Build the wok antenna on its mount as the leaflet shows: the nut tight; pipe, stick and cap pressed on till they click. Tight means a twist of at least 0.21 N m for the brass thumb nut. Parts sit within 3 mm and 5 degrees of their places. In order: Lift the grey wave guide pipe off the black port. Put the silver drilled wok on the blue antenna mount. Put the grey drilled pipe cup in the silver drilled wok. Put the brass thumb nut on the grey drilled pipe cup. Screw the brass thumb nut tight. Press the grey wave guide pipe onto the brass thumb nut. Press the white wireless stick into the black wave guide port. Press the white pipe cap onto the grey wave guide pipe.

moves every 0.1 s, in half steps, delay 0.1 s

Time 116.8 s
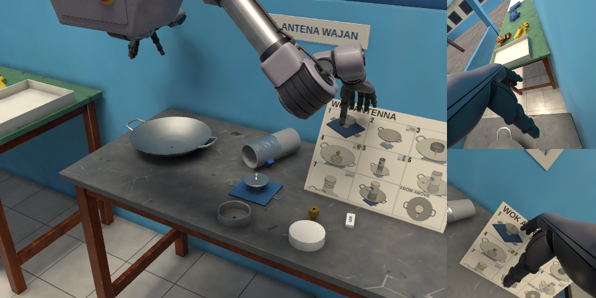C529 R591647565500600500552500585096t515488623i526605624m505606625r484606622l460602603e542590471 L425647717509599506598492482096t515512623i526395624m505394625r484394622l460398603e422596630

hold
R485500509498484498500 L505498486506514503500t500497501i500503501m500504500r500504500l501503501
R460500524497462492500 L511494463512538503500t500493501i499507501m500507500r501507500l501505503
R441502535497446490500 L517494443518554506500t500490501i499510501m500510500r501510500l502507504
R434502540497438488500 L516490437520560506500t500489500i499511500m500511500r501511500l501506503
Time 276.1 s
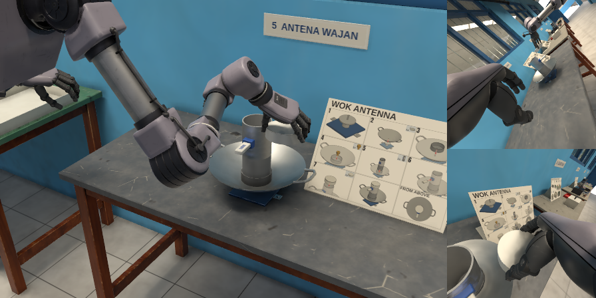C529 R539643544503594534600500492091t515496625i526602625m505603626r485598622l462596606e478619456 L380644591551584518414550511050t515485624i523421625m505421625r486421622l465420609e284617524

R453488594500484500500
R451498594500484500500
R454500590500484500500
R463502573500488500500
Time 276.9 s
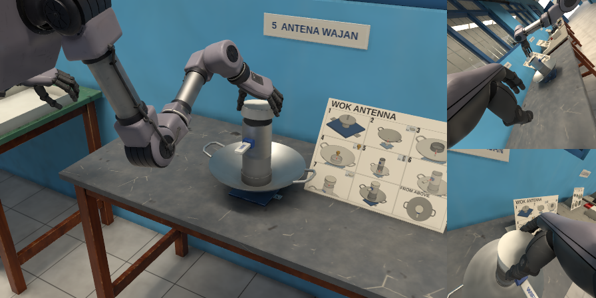C529 R525641570497594534600500508091t514496625i526602625m505603626r485598622l462596606e460629489 L380644591551584518414550511050t515485624i523421625m505421625r486421622l465420609e284617524

hold
R500500500
hold
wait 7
R504504500504500504500
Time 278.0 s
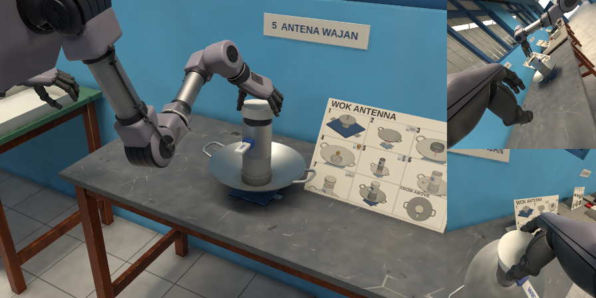C529 R525641570497594534600500508091t514496625i526602625m505603625r485598622l462596606e460629488 L380644591551584518414550511050t515485624i523421625m505421625r486421622l465420609e284617524

R506508501507500507500t504534500i499486503
R508510499509500509500
R506510499509502509500i499486503m499487500
R506512501507502507500
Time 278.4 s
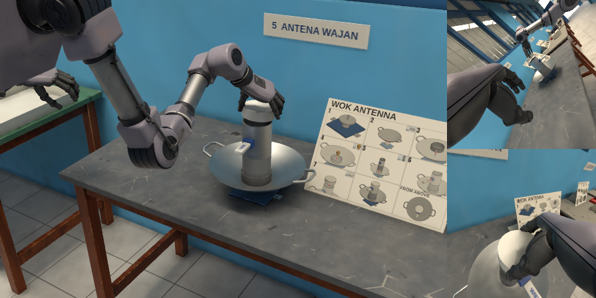C529 R526643570492591540600505508091t515496625i526603625m505603626r485598622l462596606e463629485 L380644591551584518414550511050t515485624i523421625m505421625r486421622l465420609e284617524

R502516500504500502500
R500516500i499486503m499488501
R500514500
R498508500
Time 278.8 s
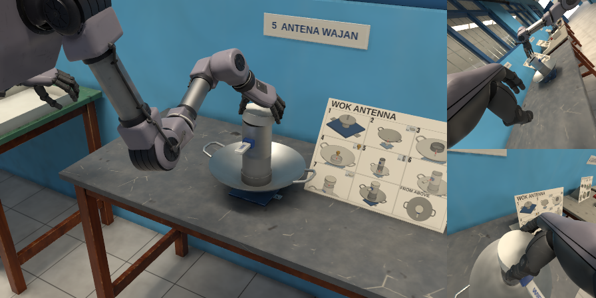C529 R527646570491591541599506508091t515496625i526603625m505603626r485598622l462596606e463629483 L380644591551584518414550511050t515485624i523421625m505421625r486421622l465420609e284617524

R494502499
R492500499
R492500499
R494502499500500496500
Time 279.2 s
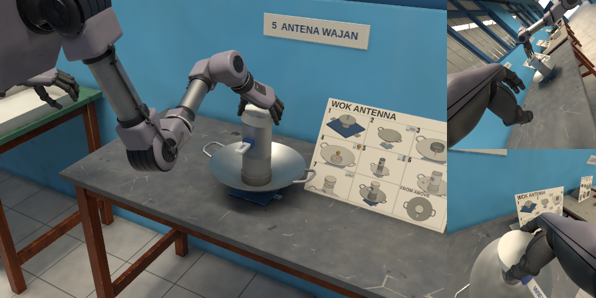C529 R526647570491591541599506508091t515496625i526603625m505603626r485598622l462596606e462629483 L380644591551584518414550511050t515485624i523421625m505421625r486421622l465420609e284617524

R494504499501500492500
R494506499501500490500i500486503m499487500
R496506500501500488500
R496506500501500488500
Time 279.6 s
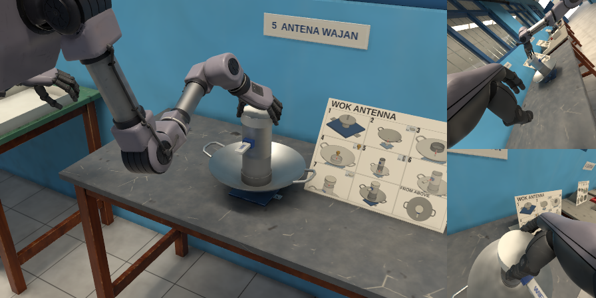C529 R525648570498591542600499508091t515497625i526603625m505603626r485598622l462596606e458630483 L380644591551584518414550511050t515485624i523421625m505421625r486421622l465420609e284617524

R496506500501500490500
R498504500501500494500
R500504500
R502504500
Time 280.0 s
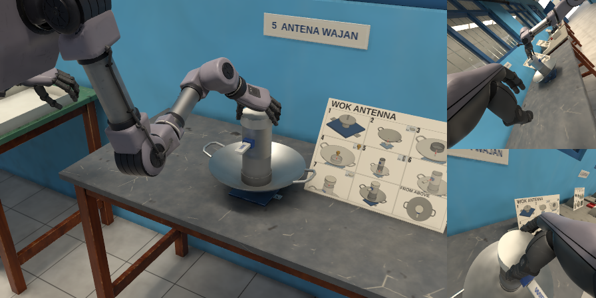C529 R525649570502591542599494508091t515496625i526603625m505603626r485598622l462596606e455631482 L380644591551584518414550511050t515485624i523421625m505421625r486421622l465420609e284617524

Ri500487503m499487500
R500500500
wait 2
R500504500
R500510500
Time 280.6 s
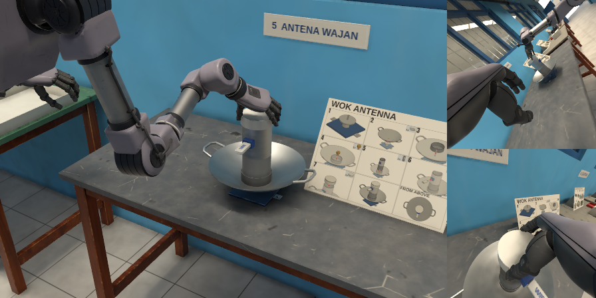C529 R525649570502591542599494508091t515497625i526603625m505603626r485598622l462596606e455631482 L380644591551584518414550511050t515485624i523421625m505421625r486421622l465420609e284617524

R500512500
R500512500
R500510500t502534500i500487503m499487500
R500510500i500487503m499487500
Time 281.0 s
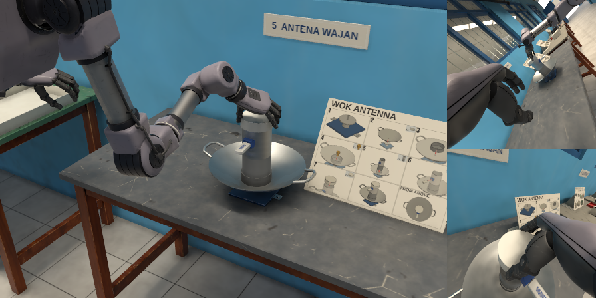C529 R525651570502591542599494508091t515497625i526603625m505603626r485598622l462596606e455631482 L380644591551584518414550511050t515485624i523421625m505421625r486421622l465420609e284617524

R500512500i500487503m499487500
R500512500i500487503m499487500
R500512498t503533500i500487503m499487500
R500512498i500487503m499487501
